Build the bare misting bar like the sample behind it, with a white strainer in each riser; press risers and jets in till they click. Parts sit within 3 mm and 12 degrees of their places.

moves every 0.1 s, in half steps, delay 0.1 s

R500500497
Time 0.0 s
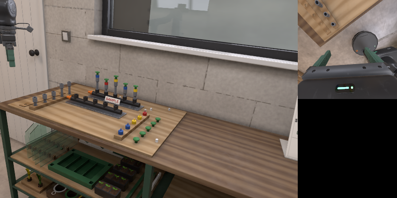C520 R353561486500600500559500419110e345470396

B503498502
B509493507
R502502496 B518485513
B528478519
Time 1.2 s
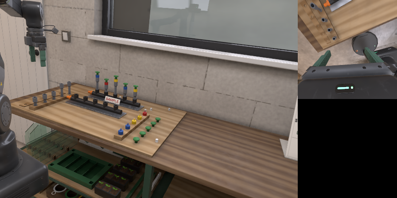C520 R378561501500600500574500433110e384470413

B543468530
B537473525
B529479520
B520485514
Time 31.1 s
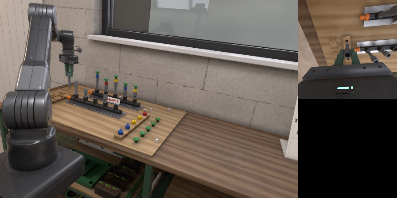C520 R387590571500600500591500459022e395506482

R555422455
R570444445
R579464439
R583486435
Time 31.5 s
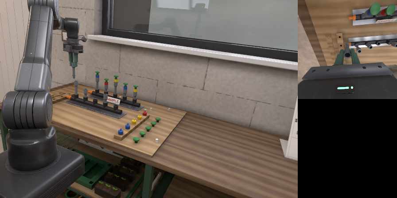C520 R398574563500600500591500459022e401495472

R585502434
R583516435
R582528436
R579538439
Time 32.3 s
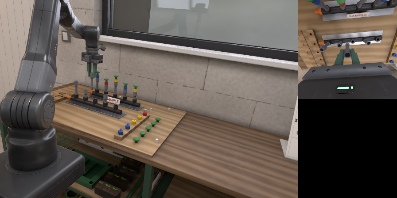C520 R431583538500600500591500459022e416482457

R519520483
R508508492
R502502495
hold
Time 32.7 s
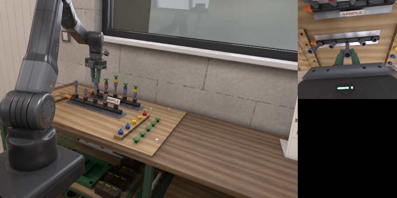C520 R436588534500600500591500459022e418482457

hold
hold
hold
R500516500
R498532501
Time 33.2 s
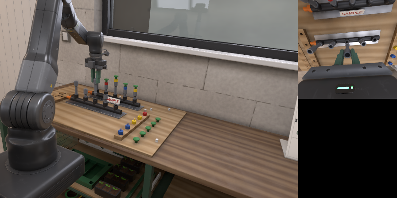C520 R436588534500600500591500459022e418482457

R498534501
R499524498
R500522496
R501526497
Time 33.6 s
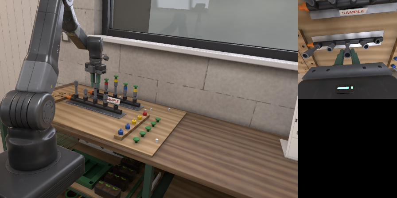C520 R436595535500600499591500459022e418484460

R501530497
R501530497
R499526498
R499526498500502500500
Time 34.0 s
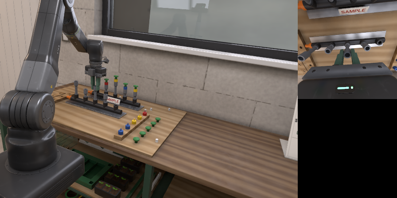C520 R436598534500600500591500459022e418485462

hold
hold
R499508498
R499498498
R499494498
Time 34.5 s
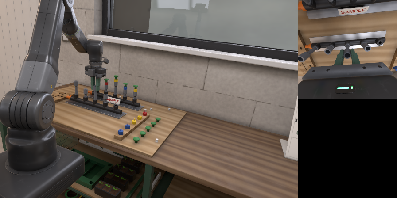C520 R436599534500600501591500459022e418485462

hold
hold
R499494498498500501510
hold
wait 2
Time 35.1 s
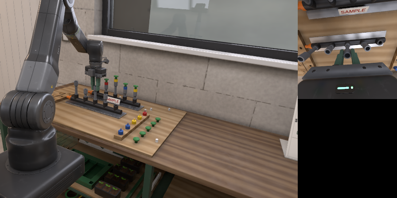C520 R436599534500600500591500459022e418485462

hold
hold
R501484497
R501458497
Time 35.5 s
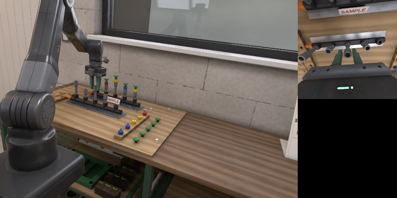C520 R436598534500600500591500459032e418485462

R490448496502500499507
R472458490
R446476484
R422492478
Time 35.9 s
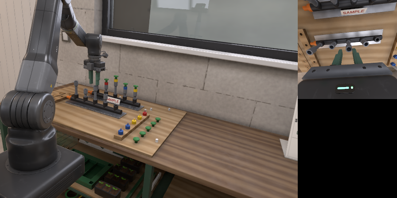C520 R433590534500600500591500459032e417482456

R405502474
R400510472
R401514474
R402518473
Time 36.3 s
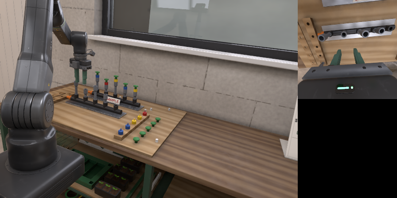C520 R415590529501600500591500459039e409480452

R404520473
R404522473
R404524473
R405528474
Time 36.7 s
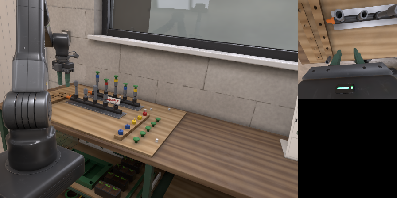C520 R394594524501600500591499459039e401480450

R405530474
R407534474
R417532476
R429530480
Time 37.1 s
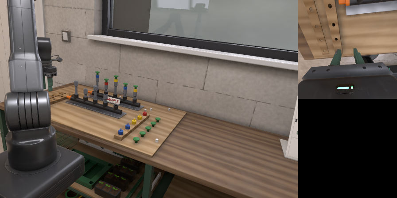C520 R373601518501600500591499459039e391482450

R448524485
R468518490
R485510495
R495502498
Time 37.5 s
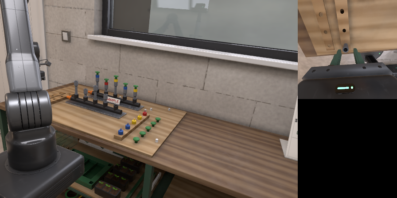C520 R361607515501600500591500459039e384485451

hold
hold
hold
R499512498
R496526500
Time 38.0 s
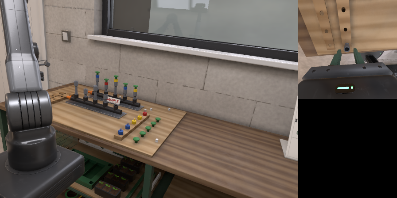C520 R360607515500600500591500459039e384485451

R497534499
R500534500
R502526499
R502516499
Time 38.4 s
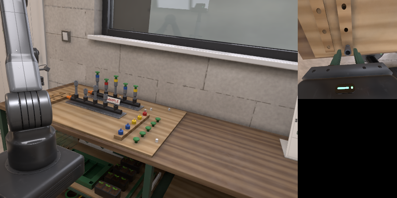C520 R359615515500600500591500459039e381488455

hold
R501500497
R501498497500500500461
hold
hold
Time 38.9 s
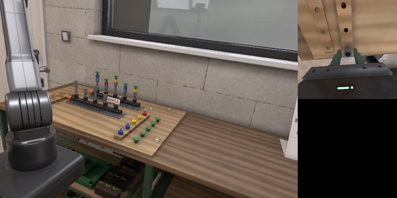C520 R359616515500600500591500459039e380489456

hold
hold
hold
R500496500
R500480500
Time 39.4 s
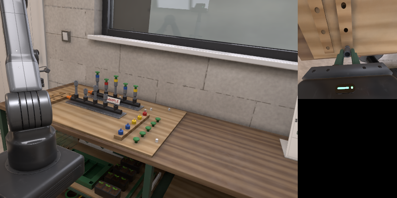C520 R359616515500600500591500459022e380489456

R504460498
R523442499
R549432499
R574436502
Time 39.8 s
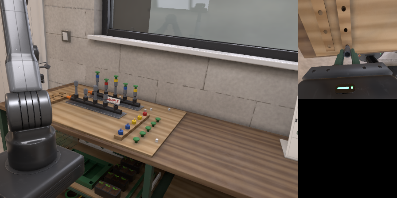C520 R361609515500600500591500459022e384486452

R594446502
R603456503
R607462501500500500500
R608468500
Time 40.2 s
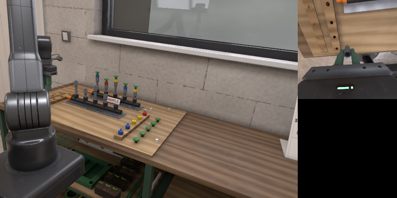C520 R379597516500600500591500459022e395479446

R609472502
R610476504
R611478502
R613482501
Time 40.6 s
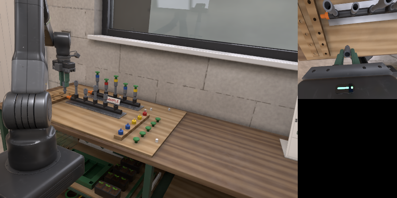C520 R403591517499600500591501459022e406476443

R613486501
R612490503
R612492503
R612498503
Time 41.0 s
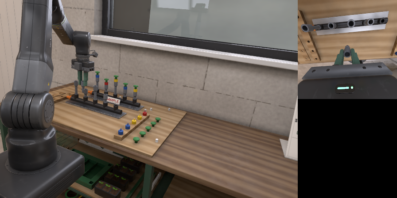C520 R427588518499600500591501459022e415476443

R611502502
R611510502
R609518502
R594528502
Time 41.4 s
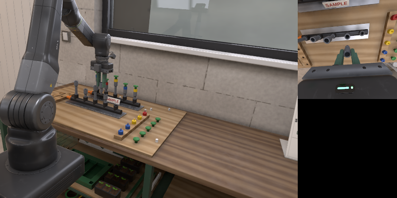C520 R451589519499600500591501459022e424478447

R574532502
R548528500
R525522498
R510510498
